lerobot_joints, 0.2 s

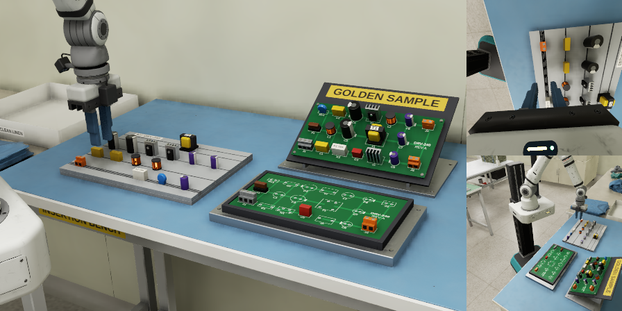R joints -36 28 124 0 29 -78, 406 251 95, 0 -1 -100, 91 41 0, 25. Torso joints 569. Base. Camera -53 -915 553, 51 76 -39, 82 -57 -5
{"j1.pos": -36.0, "j2.pos": 27.7, "j3.pos": 123.9, "j4.pos": -0.4, "j5.pos": 28.7, "j6.pos": -78.0, "grip.pos": 23, "t1.pos": 569.3, "forward.pos": 0.0, "left.pos": 0.0, "turn_left.pos": 0.0}

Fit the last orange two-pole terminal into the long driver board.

{"j1.pos": -41.9, "j2.pos": 29.8, "j3.pos": 121.3, "j4.pos": 0.4, "j5.pos": 29.2, "j6.pos": -73.0, "grip.pos": 23, "t1.pos": 569.3, "forward.pos": -0.3, "left.pos": 0.0, "turn_left.pos": 0.0}
